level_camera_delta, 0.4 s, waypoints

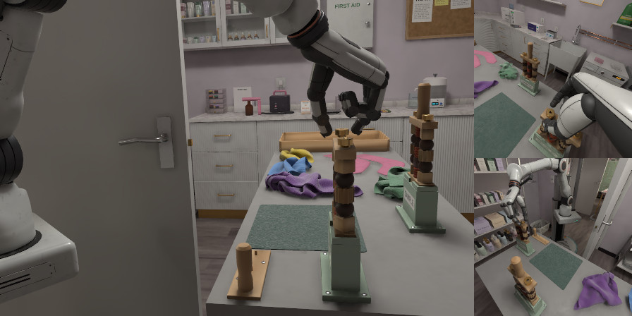R 190 101 737, -1 93 37, 100 -2 7, 19, tips 22 38 176, 21 95 178, 9 61 105, -14 57 94, -30 55 85. Base. Camera 1187, -1 20 98, 100 5 0

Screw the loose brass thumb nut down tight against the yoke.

R500500504457505497499t500501500i500499500m500500500l500500500 B500500500
